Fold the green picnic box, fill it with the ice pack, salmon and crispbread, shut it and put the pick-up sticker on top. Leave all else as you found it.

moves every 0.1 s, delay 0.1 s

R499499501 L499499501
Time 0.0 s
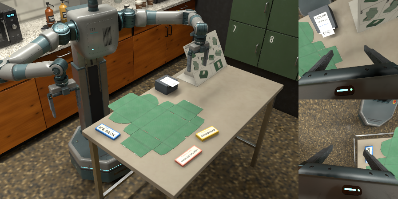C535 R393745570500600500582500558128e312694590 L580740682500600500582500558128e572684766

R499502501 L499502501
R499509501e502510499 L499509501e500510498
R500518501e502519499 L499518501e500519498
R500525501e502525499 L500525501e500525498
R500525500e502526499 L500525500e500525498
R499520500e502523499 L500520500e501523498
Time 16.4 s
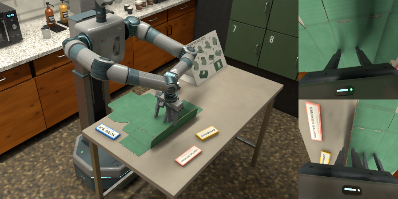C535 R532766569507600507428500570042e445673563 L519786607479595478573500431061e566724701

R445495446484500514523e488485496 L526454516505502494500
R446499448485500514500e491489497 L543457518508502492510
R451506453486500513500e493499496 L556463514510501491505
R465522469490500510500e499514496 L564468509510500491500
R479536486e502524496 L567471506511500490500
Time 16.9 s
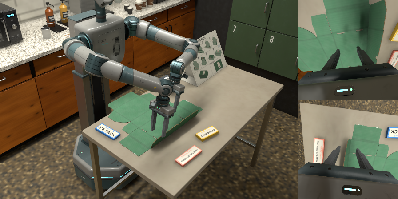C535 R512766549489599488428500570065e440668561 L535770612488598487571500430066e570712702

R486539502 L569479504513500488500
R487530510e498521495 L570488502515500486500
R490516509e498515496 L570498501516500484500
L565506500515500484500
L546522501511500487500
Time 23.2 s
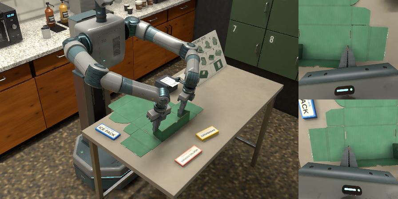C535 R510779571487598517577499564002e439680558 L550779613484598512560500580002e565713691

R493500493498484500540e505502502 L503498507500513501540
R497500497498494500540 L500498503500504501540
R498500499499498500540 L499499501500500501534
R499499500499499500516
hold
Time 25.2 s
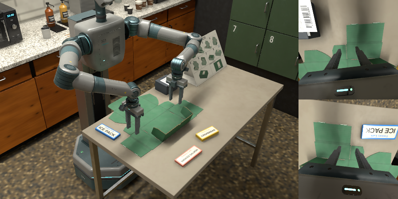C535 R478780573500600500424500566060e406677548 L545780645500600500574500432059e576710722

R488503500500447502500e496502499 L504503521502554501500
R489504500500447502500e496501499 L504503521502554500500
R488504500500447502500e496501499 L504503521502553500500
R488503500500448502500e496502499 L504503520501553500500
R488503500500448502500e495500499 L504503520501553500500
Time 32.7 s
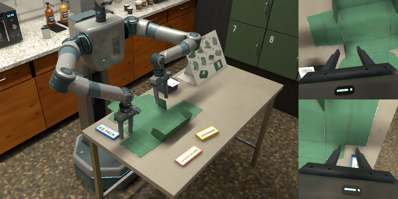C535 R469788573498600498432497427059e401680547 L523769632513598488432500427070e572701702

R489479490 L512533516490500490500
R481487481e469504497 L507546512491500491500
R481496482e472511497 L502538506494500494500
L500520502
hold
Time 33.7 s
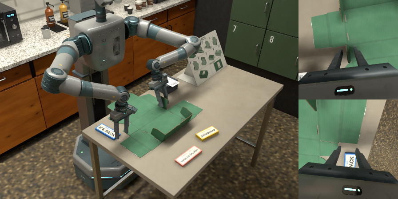C535 R464783567497600497432496427060e392680546 L527782637527593475432500427031e573711709

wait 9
L500500501
hold
hold
R500506501
R500511502
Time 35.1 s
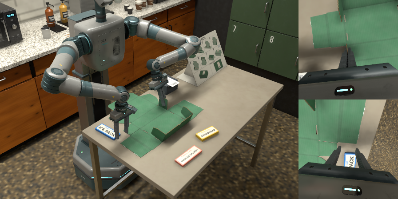C535 R464784567497600497432496427060e392681546 L527782637527593475432500427002e573711709

R500516502
R501515502
R503511504
R504505507
R506501508
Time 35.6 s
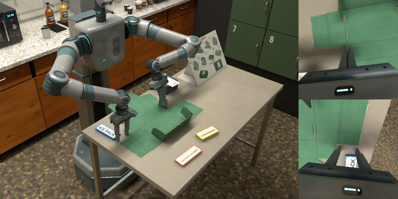C535 R464789568497600497432496427058e394684546 L527782637527593475432500427002e573711709

R507501509
R506499508500500500500
R505495506
R505488507
R506479508
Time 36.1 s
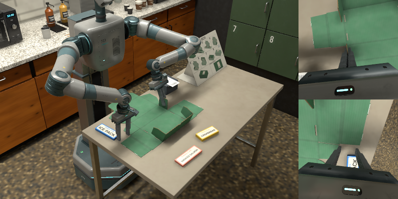C535 R466789569496600496431495427058e396684546 L528782638528593475432501427002e573711709

R509473511e507484502
R512471515
R515474517
R516478519
R516484519
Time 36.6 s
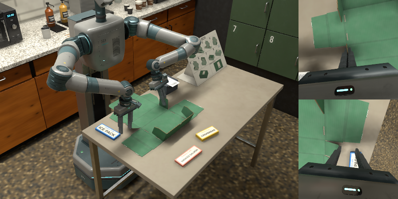C535 R469778573496600496432494427057e399678547 L528782638529593477432503426002e573710709

R514488518
R504487507
R492489494
R480504480
R474521473e471513496
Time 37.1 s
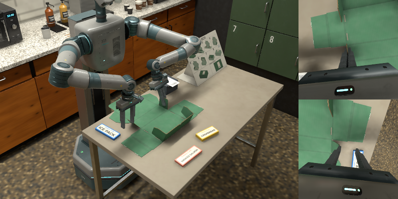C535 R471772575497600497432495427060e400674547 L528782638528593475432500427002e573711709

R476536477e478520496
R483542484e490522497
R492535493e500519498
R497524498
R503512505
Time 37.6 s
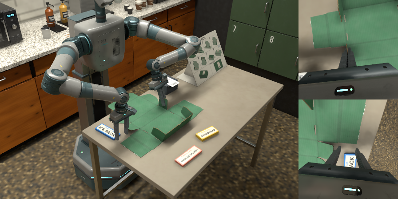C535 R463786567497600497432496427060e392682546 L527782637527593475432500427002e573711709

R508504510
R511496513
R512490514
R512481515
R514475517
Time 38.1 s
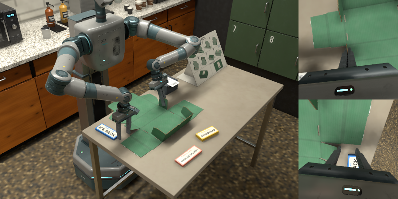C535 R467786571497600497432495427059e397682546 L528782638527593475432500427002e573711709

R519473522
R524474527e530486505
R529480532502500498500e532487506
R531488536503500497500e533493506
R532498536
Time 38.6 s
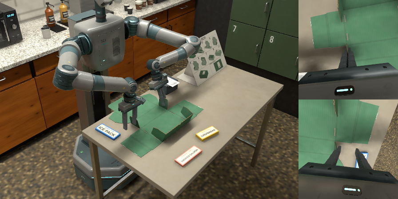C535 R476777580498600498432497427059e405677548 L527782637527593475432500427002e573711709

R529508534
R524517527
R517520520
R510519512
R505516508
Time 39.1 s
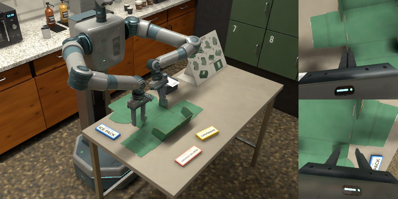C535 R487782592499600500432499427059e422681551 L527782637527593475432500427002e573711709

R503514505
R503513504
R502509503
R501501503500500499500
R504484505497500496500
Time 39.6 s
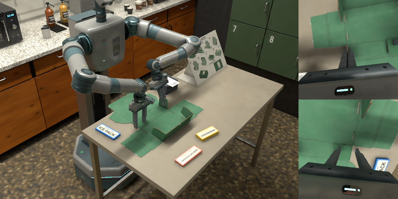C535 R489787594500600500432500427059e424684551 L527782637527593475432500427002e573711709

R507467509494500493513e502476503
R507455508490500490500
R503454505488500488500
R498462500488500487500
R495471496488500487500
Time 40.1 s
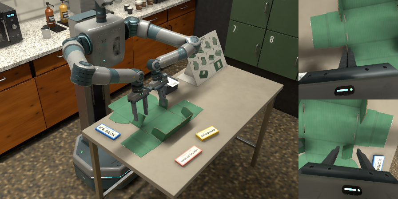C535 R491771596514598486432500427072e423673552 L528782637527593474432499427002e573711709

R495483496492500491500
hold
hold
hold
hold
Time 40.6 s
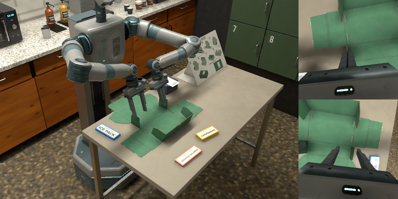C535 R490767595522595479432500427072e420671552 L527782637527593475432500427002e573711709

hold
L500500500501500500500
L501500499506500505500
L502498497511500511500
L503498496515500517500
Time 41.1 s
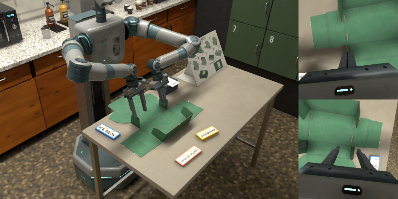C535 R489767595522595479432500427072e420671552 L528782637523595480432501427002e573709709

R500501499499500499492 L503498495516500519500
R502507493497500496500 L504498495516500519500
R504513486494500493493 L504499495517500519500
R506518480492500491500 L503499496517500519500
R507519478491500490492 L503500496517500519500
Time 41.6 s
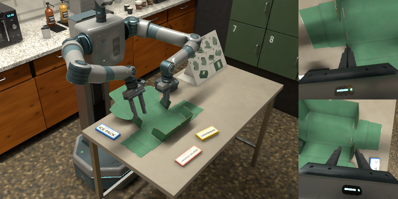C535 R490770592527593475432500427056e420673551 L530780635499600501431500427002e573706708

R507519479490500490500 L503501496515500517500
R506517481490500490500 L503502496514500515500
R504512487493500493500 L502502497512500513500
L502502497510499511500
L501502499506499507500
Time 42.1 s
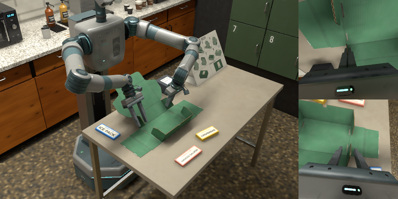C535 R493777584538585464432500427048e418684550 L532780633476594523431500427002e570708700

R500499500500500499460
R500499501500500500460
R500500501500500500466 L499503501500500501500
R500500501
hold
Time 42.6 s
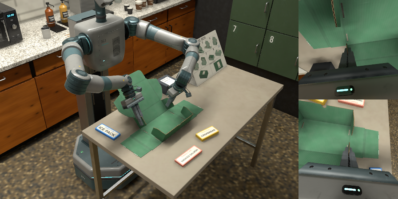C535 R493778583539585464432500427002e418684549 L532780633472592526432500427002e569709698

hold
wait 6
L499503501501500500538
hold
hold
hold
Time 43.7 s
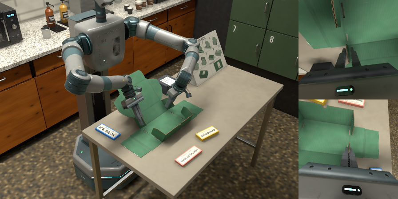C535 R493778583539585464432500427002e417684549 L532781633472592527432500427035e569710697

R499500500501500502500 L500495500499500499500
R501503499505500507500 L508478493494500495500e504480502
R503506497511500513500 L517459486490500489503
R504508496515501517500 L522448481488497486500
R504509495516501518500 L522452481489493486507
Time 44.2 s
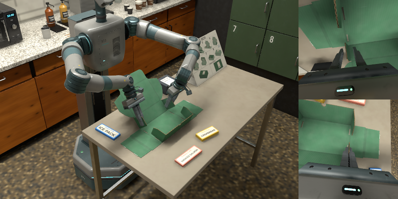C535 R494778583534589469432500427002e417682549 L534775631476595522432500427043e570704698

R504510495516501518500 L518466484493486489500
R505511495516500518500 L514481487496481492507
R505512496516500518500 L510492491499477495500
R505512496515500517500 L508497492500475496513
R504511497513501515500 L509499492501470496500
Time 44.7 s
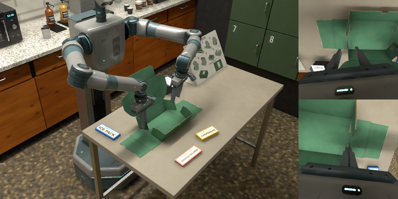C535 R496781580507600493432500427002e422678551 L542761624489599509448502414057e572695700

R504510498510501512500 L510501491502463496516e498498495
R503508499508500509500 L512502489503456495500e497497493
R502507499507500507500 L514503488503450495517e497497493
R501506500504500505500 L515504487503447494500e496497490
Re508505503 L516504487503446494514
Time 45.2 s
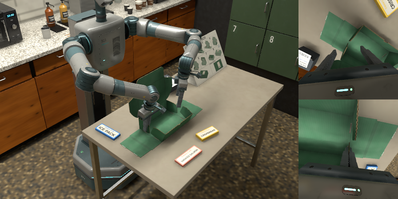C535 R497784579488599512432500427002e429683553 L547762619491599506503507400103e571693698

L515508487503447494500
L513513488502452495500
L509519493501467497500
L504520498500483498500
L497514504
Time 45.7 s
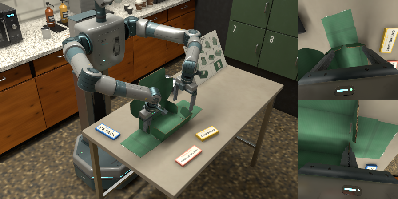C535 R497785579485598514432500427002e431684554 L553768614494600505571508430117e569695694

L490506509500499500500
L486504513
L486506514
L490513510499501499500
L494519507497501496500
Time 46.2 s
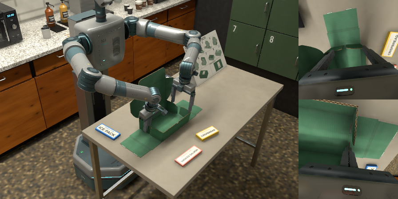C535 R497785579485598514432500427002e431684554 L550769616496600503573505432117e570696697

L496520504497501497500
R501503500500501499534
R501503500
hold
R500499500499500500500
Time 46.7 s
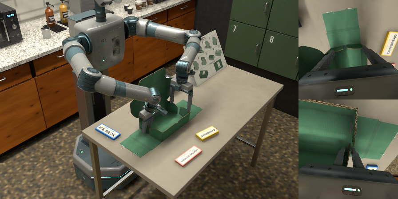C535 R497786579486598514431501427036e431685554 L549770617501600499573499432116e571696699

R501495500
R502479498498500498500
R504459496497500496500e491473499
R505444494495500495500e489464500
R502442492495500495500e485463500
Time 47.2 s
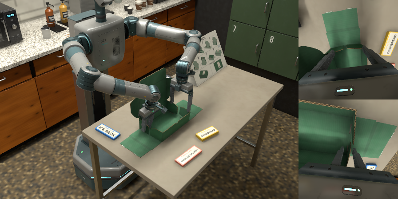C535 R498777579489599511432500427036e428677553 L549770617501600499573498432116e571696699

R488460479496500496500e471476494
R472481463496500496494e459489489
R459498450497500497500e446501485
R455504446497500497480e443506486
R456507445497500497500e446507489
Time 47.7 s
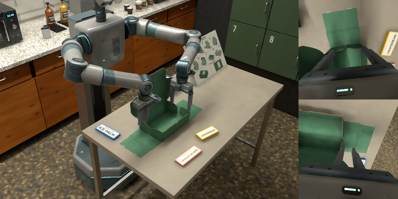C535 R489765566495600505432500427016e410672549 L549770617501600499573498432116e571696699

R457511447496500497490e450508492
R462522453496500498500
R469533460496500499500
R478539472497500501500
R488536483497500501500
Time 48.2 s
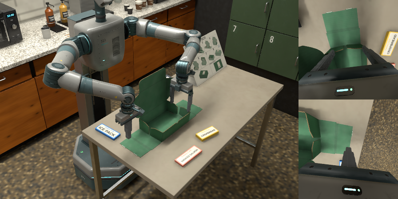C535 R472774545499600500432499427000e393678547 L549770617501600499573499432116e571696699

R495523492
hold
R500503500
hold
hold
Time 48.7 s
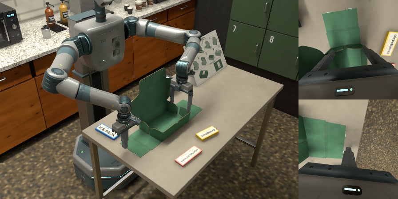C535 R470782542498600498432497427000e393681546 L549770617501600499573498432116e571696699

R500499501500500501500
hold
hold
R501500500
R501501500
R501508500
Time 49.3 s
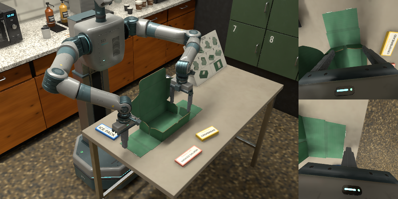C535 R470782542497600498432496427000e393681546 L549770617501600499573498432116e571696699

R500515501
R500521501e508507500
R500521501500499500500e507507500
R503515503e508506500
R505507505
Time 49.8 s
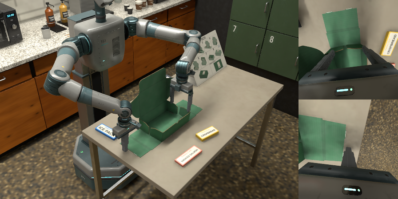C535 R470789542497600498432497427000e395684546 L549770617501600499573498432116e571696699

R506502507
R507501508
R506498507
R505494505501500499500
R503488503506500495500
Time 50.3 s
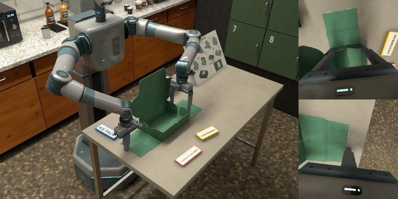C535 R471789544497600497432496427000e397684546 L549770617501600499573498432116e571696699

R504482504512500489500
R506480507520500482500
R508480510525500477500
R513481514529500473500e455526502
R517483518530500472500e466531503
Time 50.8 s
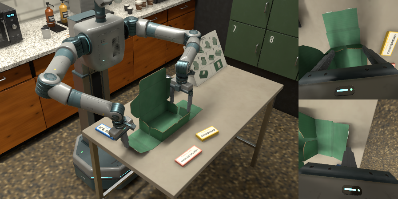C535 R472783545518596520434527430000e384687546 L549770617501600499573498432116e571696699

R522489523528500474500e477538504
R525498525524500477500e486546505
R521509521517501483500e492552506
R516515516511501489500e497552507
R510516511e499542507
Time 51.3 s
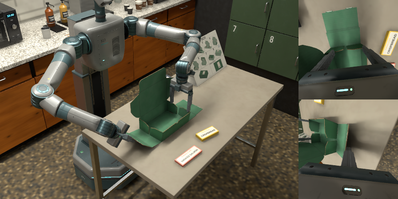C535 R481781554546573550450568447000e374703548 L549770617501600499573498432116e571696699

R508512509503500497500
R509500511 L498517505
R511487513502499498510
R515475518504499496509
R518470523507500494525
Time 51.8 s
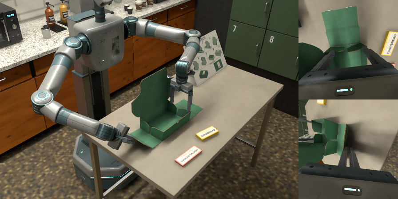C535 R483781556550568553453573450007e373713549 L549770617501600499573498432116e572696700

R521473529507500494500
R523479533505500496540
R524484535498499502521
R524488535491499508509
R523491533484499515500
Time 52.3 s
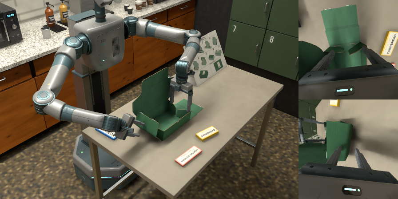C535 R493771569551566555455575452058e377712549 L549770617501600498573498432116e572696700

R521493531479499519500
R519497527476500522500e557460493
R517501524476500522500e565460497
R513507518475500522500
R510511514474499523503
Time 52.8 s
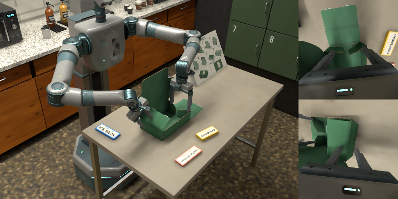C535 R500770579530589533439545435058e394700546 L549770617501600498573498432116e572697700

R507516508473499524500
R504519503474500523500
R500521498481500516500
R496522494490500509488
R494523492
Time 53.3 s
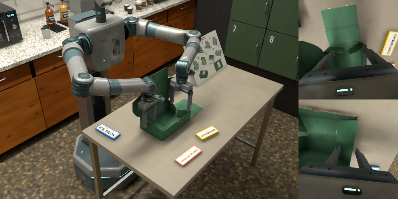C535 R503776582502600502432503426060e423690551 L549770617501600498573498432116e571697699

R493522492498500501493
R495516494
R496509495
R495503494
R494500492500501501480
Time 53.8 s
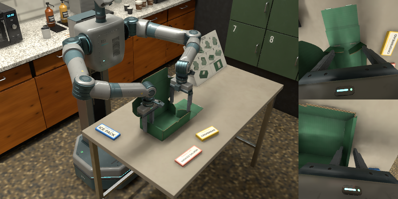C535 R501783580501600500432501426042e424694551 L549770617501600498573498432116e571697700

R494498492
R492498491499500501477
R493498493499500501500e497495499
hold
hold
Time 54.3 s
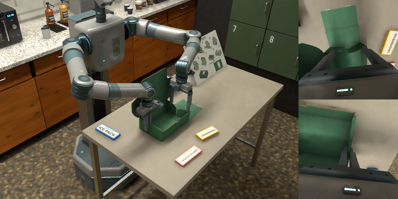C535 R500783579501600500432501426009e422693550 L548770617500600497573498432116e571697700

hold
hold
L500499504503501501500
L499484500502505501497
L496478489498516502500e498489494
L491476475492528504476e497492492
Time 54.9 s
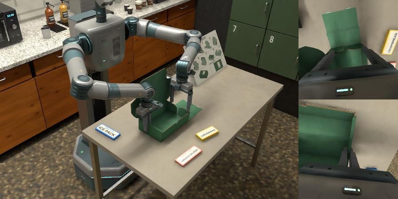C535 R499783577500600500432500427009e421692550 L548769616499600499571500429113e572696699

L487485469486538503500
L485493468482543502473
L483497470478546500500
L482498472476546500474
L480499473474546499500e503525513
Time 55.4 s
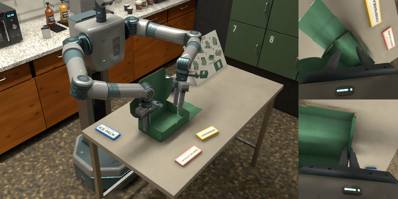C535 R498783577500600500432500427009e421692550 L542763602488596476513478403038e572699701

R500499501 L478499473474546499475e501526510
L476502472473545500500e498531506
L474505469472543501488
L470516465472536504500
L467526460472528507500
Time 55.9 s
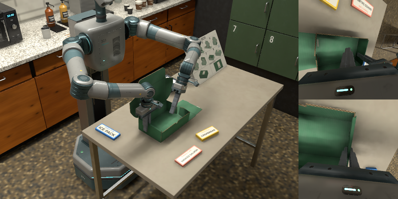C535 R499783577500600500432500427009e421692550 L533764591467584457460446426000e572708703

L466537458475516511500
L466541458479507513500
L469538463484502511500e469554483
L472530468489500508500
L477520475
